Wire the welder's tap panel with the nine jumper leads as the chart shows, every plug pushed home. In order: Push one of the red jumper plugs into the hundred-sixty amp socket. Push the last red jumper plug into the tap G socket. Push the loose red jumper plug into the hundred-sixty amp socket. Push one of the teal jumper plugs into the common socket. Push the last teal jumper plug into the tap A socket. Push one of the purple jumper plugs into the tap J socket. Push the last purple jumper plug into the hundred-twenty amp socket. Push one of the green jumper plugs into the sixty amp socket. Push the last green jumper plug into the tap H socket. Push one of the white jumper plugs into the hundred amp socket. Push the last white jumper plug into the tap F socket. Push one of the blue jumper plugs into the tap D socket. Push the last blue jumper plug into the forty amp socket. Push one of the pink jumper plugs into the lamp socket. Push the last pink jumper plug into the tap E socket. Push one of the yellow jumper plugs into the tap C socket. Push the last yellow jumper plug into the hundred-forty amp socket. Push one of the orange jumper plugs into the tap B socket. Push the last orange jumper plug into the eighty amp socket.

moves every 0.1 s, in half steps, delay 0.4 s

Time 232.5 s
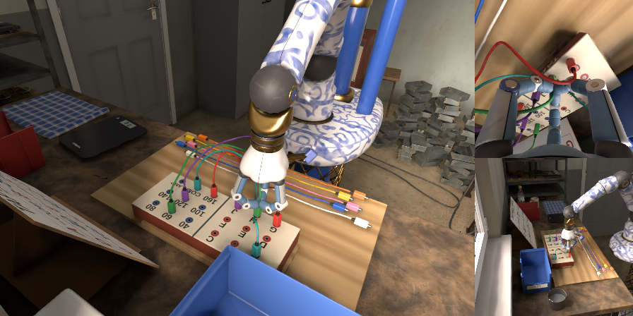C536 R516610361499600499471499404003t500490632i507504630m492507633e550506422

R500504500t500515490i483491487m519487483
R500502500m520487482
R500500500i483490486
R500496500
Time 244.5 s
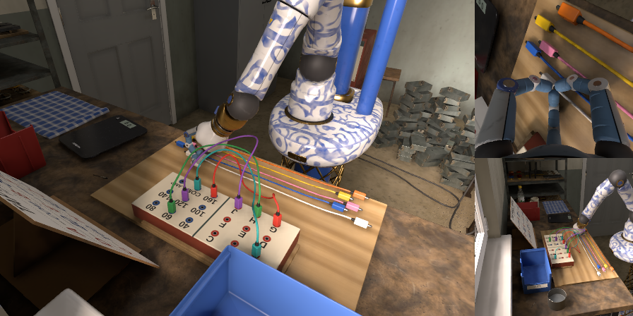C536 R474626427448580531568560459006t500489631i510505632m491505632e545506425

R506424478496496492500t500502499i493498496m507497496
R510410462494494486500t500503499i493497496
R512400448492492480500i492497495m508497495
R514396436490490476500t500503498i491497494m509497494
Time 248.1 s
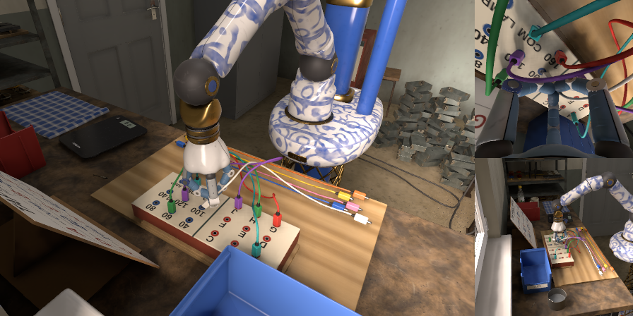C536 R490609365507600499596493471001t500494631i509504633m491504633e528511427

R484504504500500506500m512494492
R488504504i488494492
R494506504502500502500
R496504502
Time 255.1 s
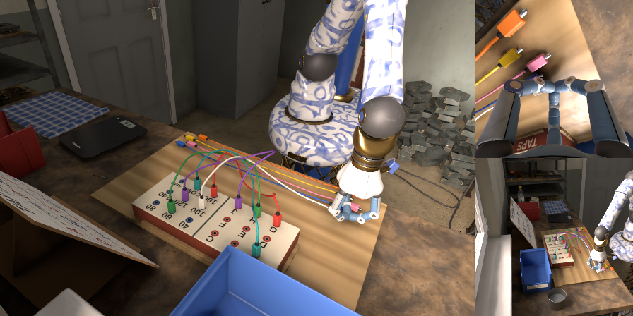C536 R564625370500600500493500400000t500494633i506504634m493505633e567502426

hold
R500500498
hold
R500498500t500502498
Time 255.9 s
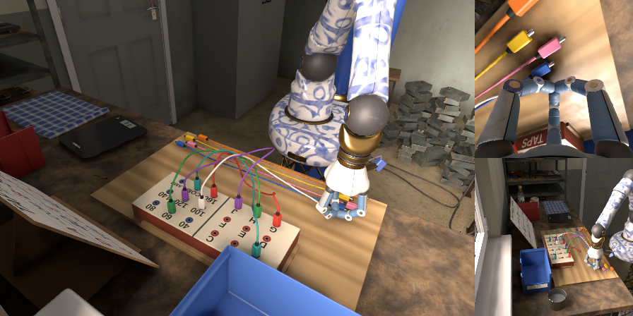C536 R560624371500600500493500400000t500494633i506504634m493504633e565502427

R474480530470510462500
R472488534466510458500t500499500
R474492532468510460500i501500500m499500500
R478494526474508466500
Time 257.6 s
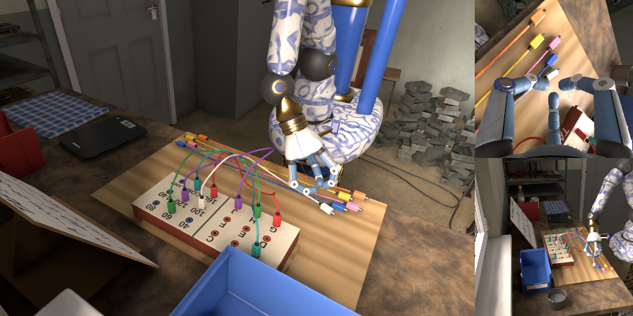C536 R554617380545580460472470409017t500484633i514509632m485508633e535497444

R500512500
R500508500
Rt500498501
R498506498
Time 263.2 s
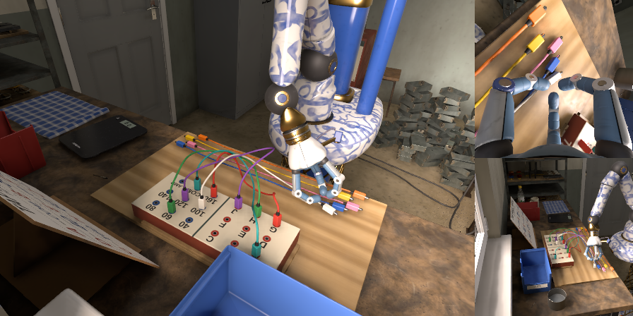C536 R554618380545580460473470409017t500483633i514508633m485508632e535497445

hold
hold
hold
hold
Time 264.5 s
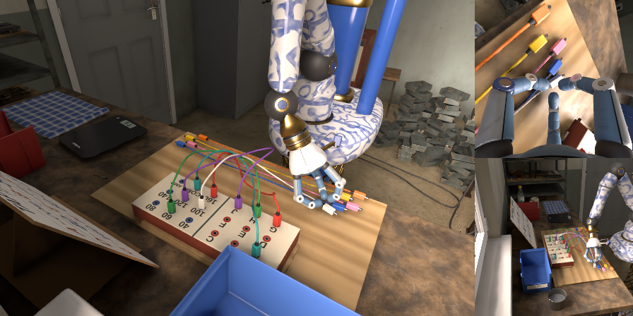C536 R556623378547580462477470407017t500483633i514508633m485508632e531501440

hold
hold
Rt500504501i496497500m504498500
hold
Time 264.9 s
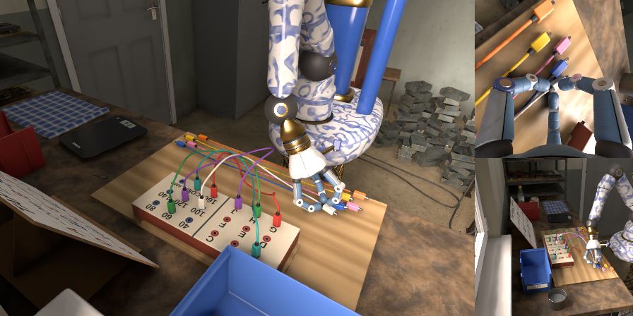C536 R556625378547580463477470407017t500485632i514508633m485508632e530502439

R498504498t500504501i496497500m504498500
R498504496t500499500i495497500m504498500
Ri498499500m504498500
Rt500502499i497499498m503499498
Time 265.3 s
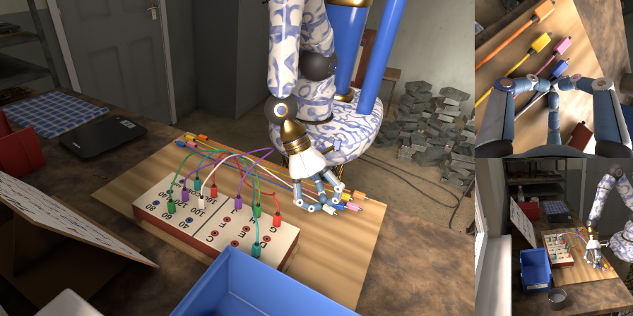C536 R556625379547580463477471407012t500486632i512507633m488507633e530502439

Rt500505498i495498496m505498496
Rt500505498
hold
hold
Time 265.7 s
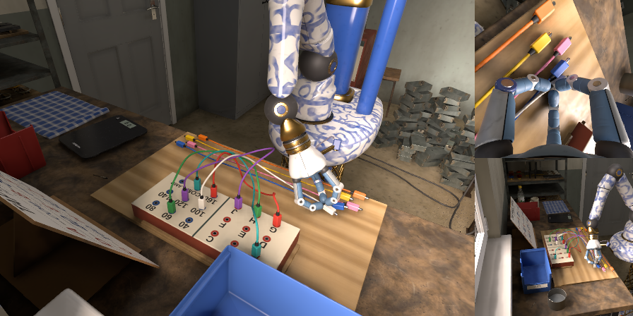C536 R556624378547580463477470407010t500485632i510505633m489506633e530502439

hold
hold
R498500496
R498496496
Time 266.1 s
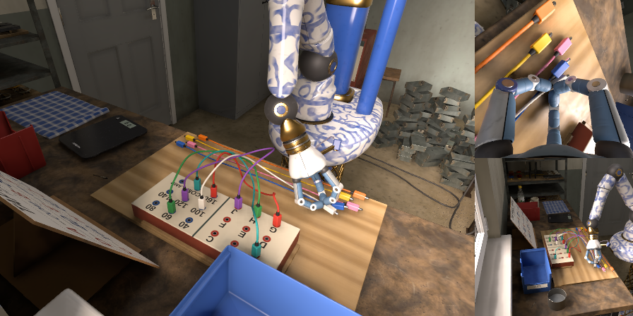C536 R556625379547580463477470407005t500487632i507504630m491506631e530502439

R498488496i498499500m502498499
R500480498t500502499
R500476500t500500502i501501503m499500502
R500484502t500503502i498500503m502499502
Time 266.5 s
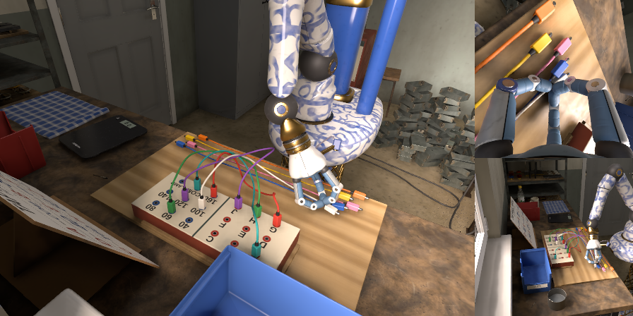C536 R556624378547580463477470407002t500489631i506503629m492505630e530501439

Ri498499502
R500500500t500505500m504498500
R500500500t500502499i498499499m502499499
R500496500t500503498i496498497m504498497
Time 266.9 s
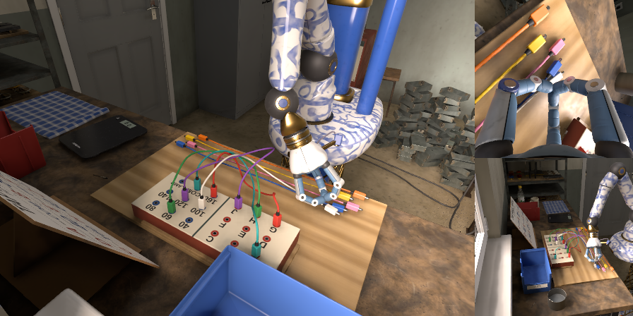C536 R556620378547580462477470407001t500491633i506503633m492504633e533499442

R502490498t500503497m505498497
R502492498
R500496498
Rm504498497
hold
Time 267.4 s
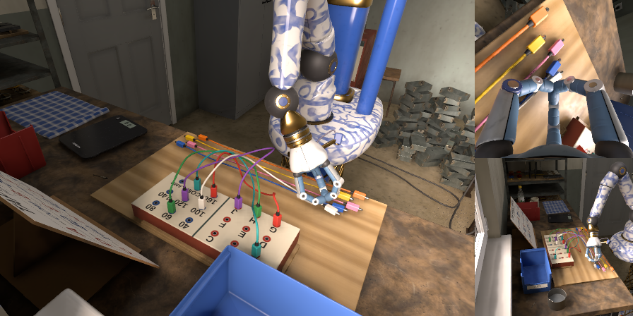C536 R556620378547580462477470407000t500492634i506503633m493504633e534498442

hold
Rt500502498i498499498m502499498
Rt500497499i503502499m498502499
Rt500493500i507504500m494504500
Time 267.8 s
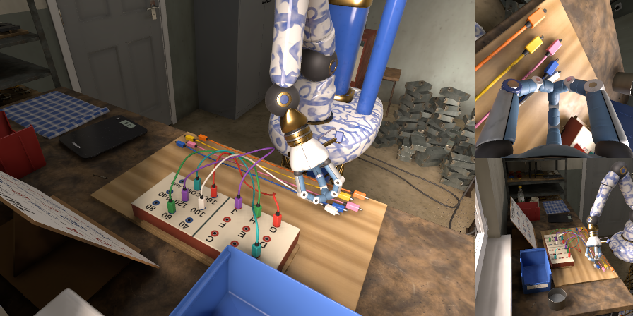C536 R556619378547580462477470407000t500492633i506503633m493504633e534498442

Rt500492500i508505500m493504500
hold
hold
hold
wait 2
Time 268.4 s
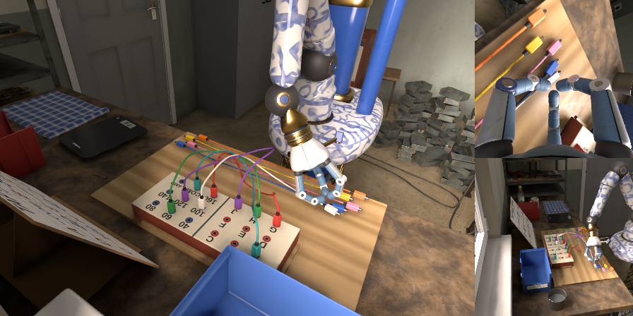C536 R556619378547580462477470407016t500484633i513508632m486508633e534498442

R500498500500490506500
R500496500502480512500
R500492500504470518500
R500492500504462524500
R502490498504454530500
R502490498504448532500
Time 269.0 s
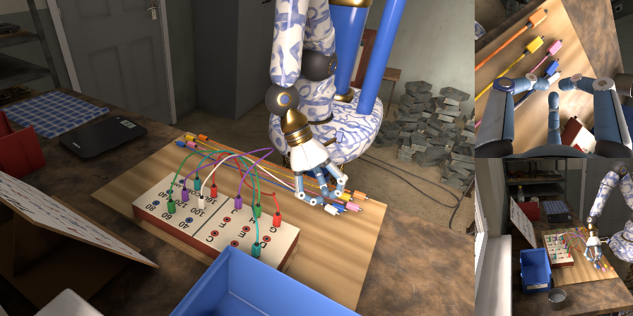C536 R556619378546581465483469406017t500483633i514508632m486508633e536498442

R502490500506448534500
R502490500506448534500
R502488500504446534500
R502490500504448534500
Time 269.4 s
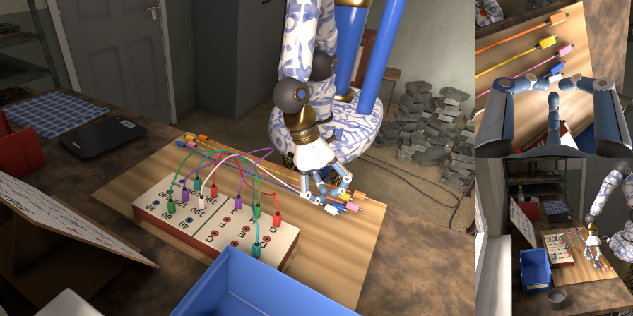C536 R556617378538590480518471406017t500483633i514509632m486508633e544496440

R502492500504454532500
R502492500504460526500
R502494500504470520500
R502496500502480514500
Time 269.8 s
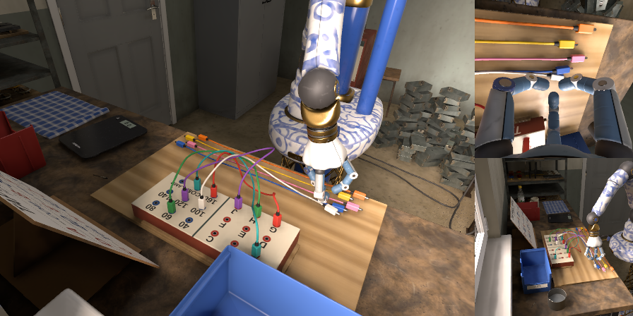C536 R556615379519598494559484421017t500483633i514509632m486508633e552495439

R502498500502490508500
R500500502500496504500
R500500500500498500500
hold
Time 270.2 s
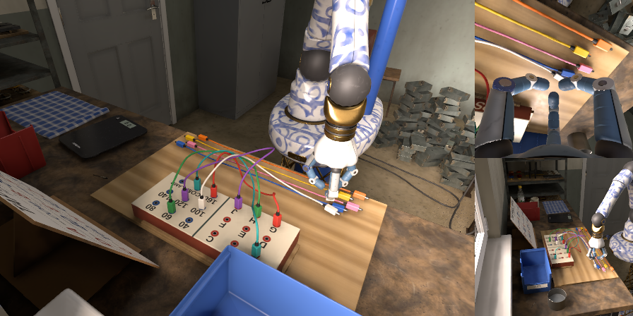C536 R556614379502600500580498440017t500483633i514509632m486508633e557495439

R500500500
hold
hold
hold
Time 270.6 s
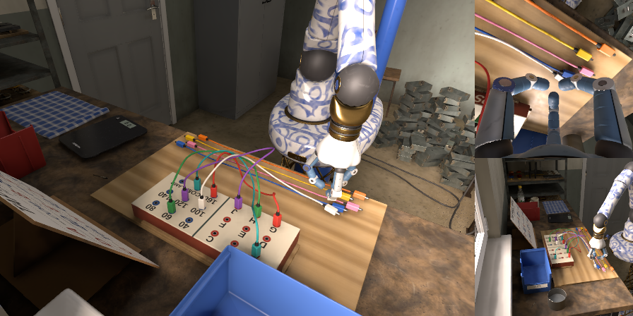C536 R556614379500600500582500443017t500483633i514509632m486508633e557495439

R492518508t500505500i496497500m505498500
R488536514
R490538510t500505500i496497500m505497500
R496534502t500505500i496498500m505497500
R500528500t500505500i496498500m505497500
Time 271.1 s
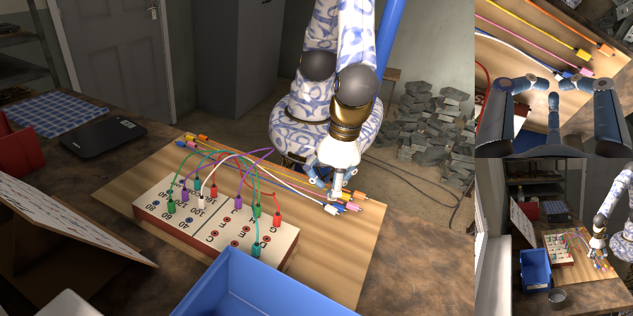C536 R556614379500600500582500443017t500483633i514508632m486508633e557495438

R500520500t500505500i496498500m505497500
R502512498t500505500i496497500m504498499
R506506494t500501499i499499499m502499498
R508502482t500503497i496498497m505497496
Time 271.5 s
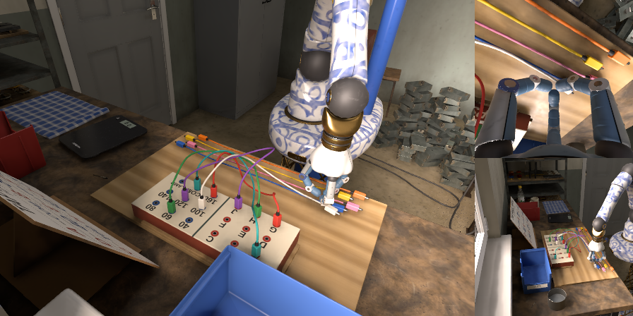C536 R554622381501600500582500443005t500490633i509505633m492505633e555498433

R510502470t500503498i496498497
R510502466m505497497
R508500468
R508502466
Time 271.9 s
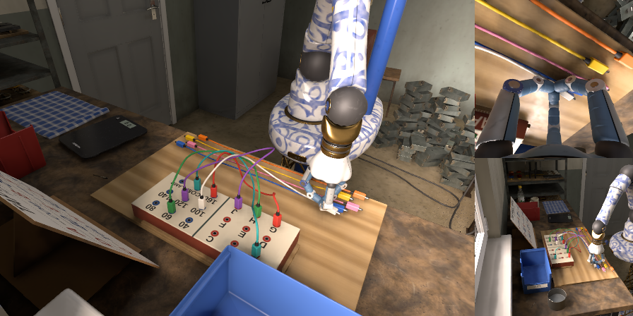C536 R555625380500600500582500443000t500493633i507504633m494504634e555499431

R508502468
R506502480
R502500494
Rt500503498
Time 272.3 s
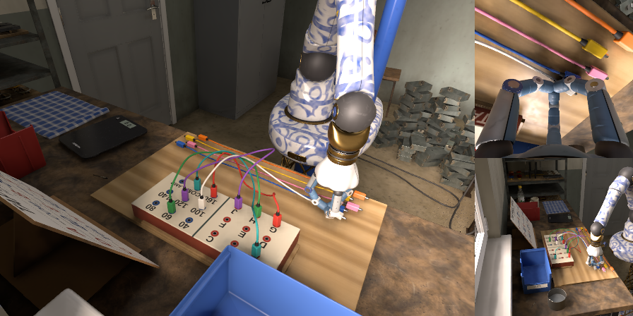C536 R557625373501600500582500443000t500493633i507502632m494504634e556502427

Rm504498497
R500498500500502502500
R498492500500510502500
R498488502500522500500
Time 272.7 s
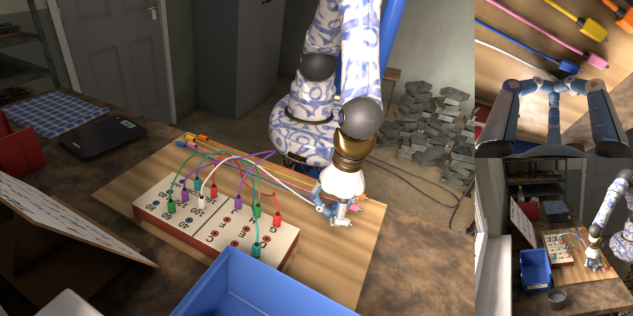C536 R558625369501600500582500443000t500493633i507503633m494504634e556503425

R502492508500528500500
R504498512500530500500
R508500512500530500500t500502498i497499498
R506500510500528500500
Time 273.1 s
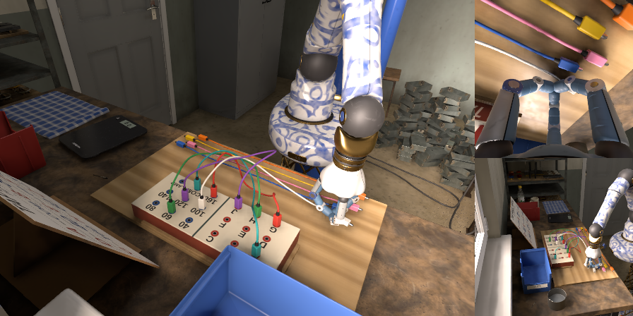C536 R558624369500600500577500436000t500493633i507504633m494504634e557502426

R504504506500518500500
R502508502
R502508498
R506504494
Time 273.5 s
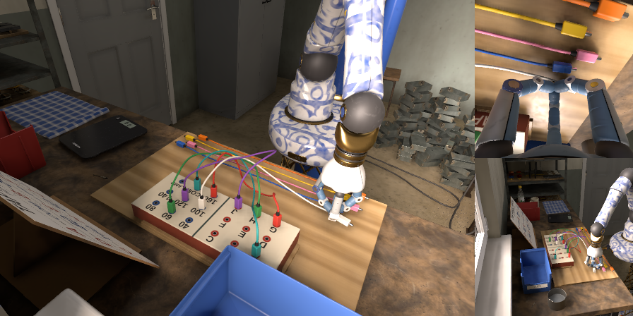C536 R559623372500600500561500421000t500493633i507504633m494504634e559501428

R512500486
R520500476
R524500472
R524500470e518512484
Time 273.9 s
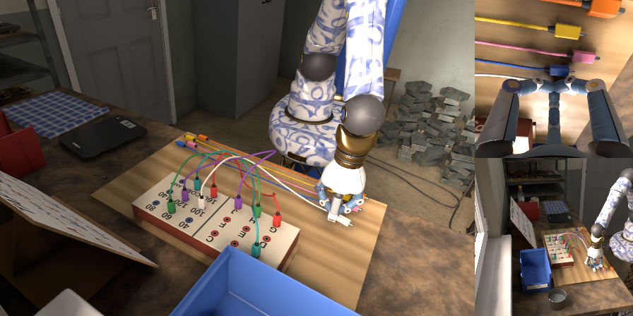C536 R560625372500600500558500419000t500493633i507503632m494504633e560502427

R524500472
R520500476
R512500486
R504500494
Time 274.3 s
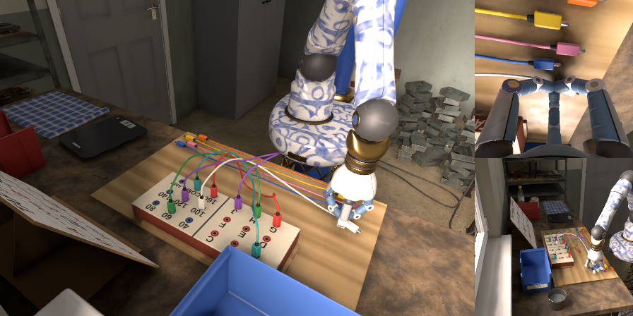C536 R564625366500600500558500419000t500493633i507503632m494504633e563504423

hold
hold
R500484500498502498500
R500468500498508494500t500499499i500501499m500500498
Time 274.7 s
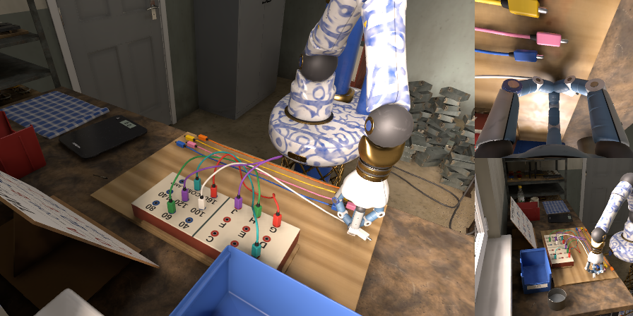C536 R567625362500600500559500419000t500492633i507503632m494504633e564506422

R498468502496518486500t500494500i504504500m495503499
R496474502494528480500t500490500i507505500m491505499
R496480500492536474500m492505500
R498484500490540470500t500495500
R496488502488542470500
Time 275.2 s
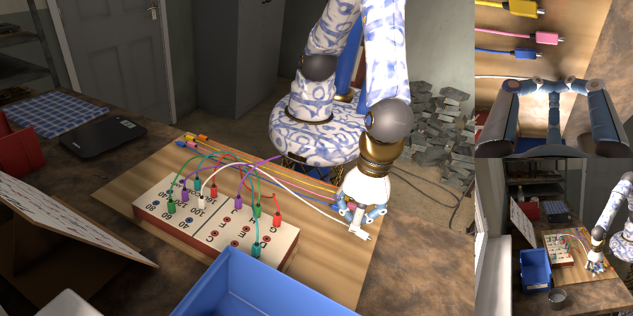C536 R568620362503600499555497416000t500492633i508504632m494504633e562503425

R496492502490542470500m499500500
R498492502490542468500
R498494502490540468500t500501500m500499500
R498496502490536472500
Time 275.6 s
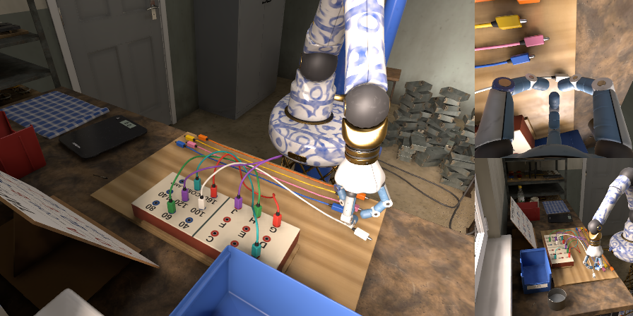C536 R567616362521597489528483405018t500483633i514508632m486509633e555500430

R498496502492532478500
R500496502494524482500
R500498502494516488500
R500500500496508492500
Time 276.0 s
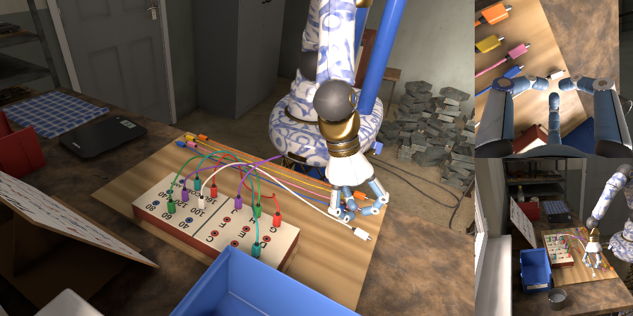C536 R567615362536589473493474404018t500483633i514509632m485509633e546499435

hold
hold
hold
hold
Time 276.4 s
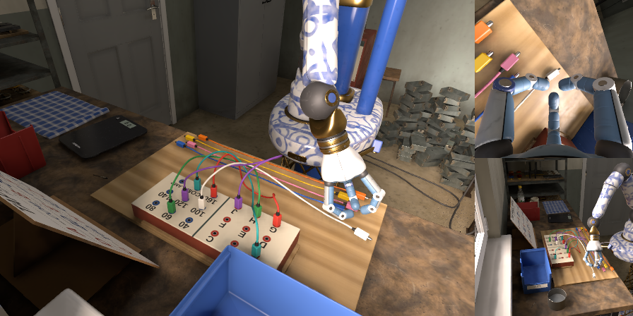C536 R568614362541583463474472408018t500483633i514509632m485508633e541498437

R504520494500506500500
R510540488500510500500
R510544488
R506536492
R502524498
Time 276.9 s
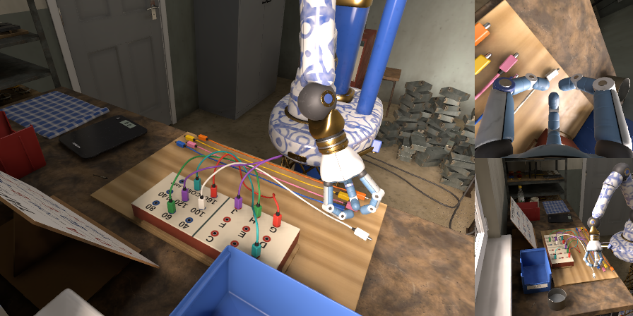C536 R568614362542583462473472408018t500483633i514509632m485508633e540499436

R502516500
R500512500
R498510500
hold
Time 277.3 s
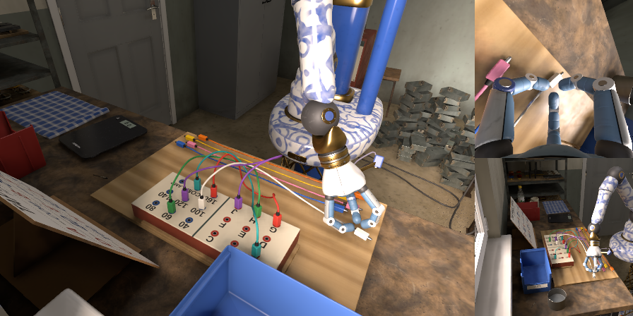C536 R569623359540583461469472409018t500483633i514509632m485508633e535505430

Rm500499500
hold
Rt500499501
Rt500502501i498498500m502498500
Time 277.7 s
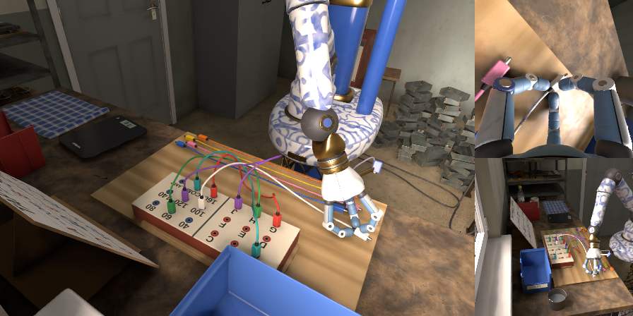C536 R570625360540583461469472409017t500484632i514509632m486509633e534506429

Rt500504501i496497500m504497500
hold
Rt500505500i501500500m504497500
Rt500505500i500501500m500499500
Rt500501499i497499499m502499499
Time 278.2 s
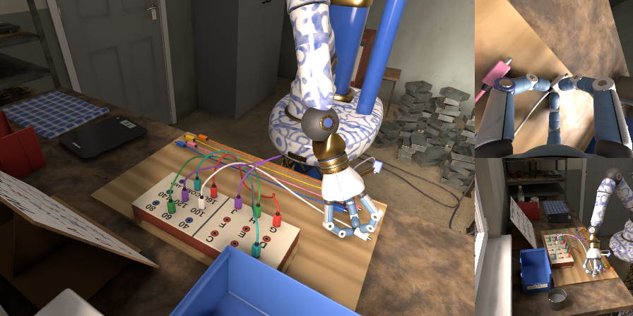C536 R570625360540583461469472409015t500485633i513508633m487509633e534506430

Rt500503497i493497497m505496496
hold
Ri494497497
hold
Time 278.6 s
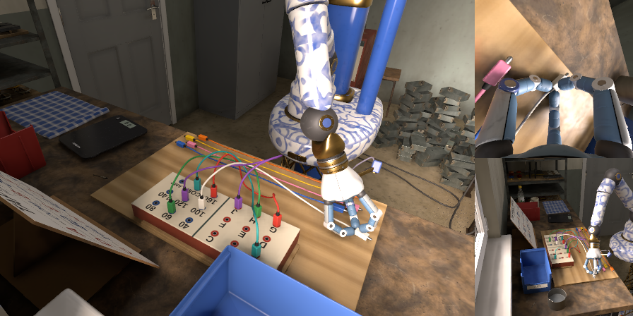C536 R569625360540583461469472409011t500488633i514507632m489507633e533506430

hold
R502500498i497498500
R502496498
R502488498
R500480500
R500476500t500504498i498499499m504497497
R500476500t500503499i497499499m503498498
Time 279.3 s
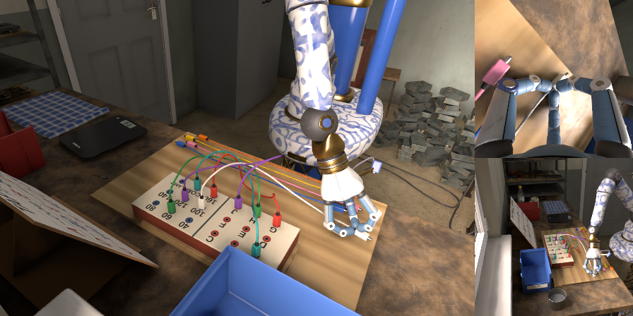C536 R569625359540583461469472409007t500489632i511506631m490506632e534506430

R500484500t500504498i497499498m505497497
Rt500505497i496498497m506496496
Ri495498497
Rm506495496
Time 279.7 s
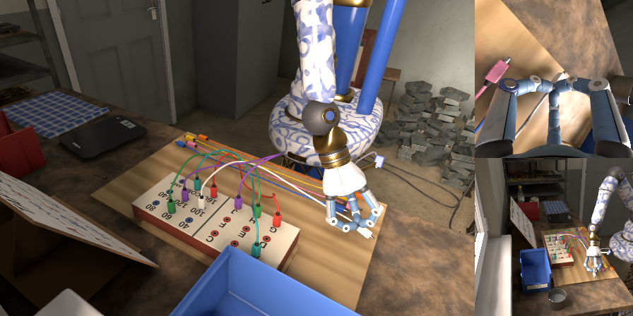C536 R570620359540583461469472409005t500490632i509505631m491506632e538503432

Rt500503499i500500501m504496498
R500492500t500504498i499499500m505495497
R500484500m505495496
R498470500t500503498m504496497
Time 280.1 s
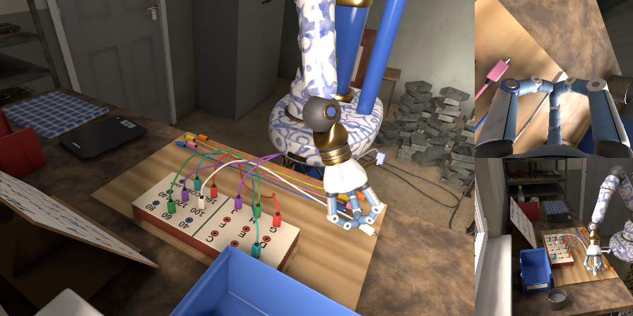C536 R570619359540583461469472409002t500491632i506504629m492506632e538502433

R494454500502500502500
R478438500506498506500
R460426500508496510500t500504498m505495496
R442420502512496512500t500505497i497499498m506495495
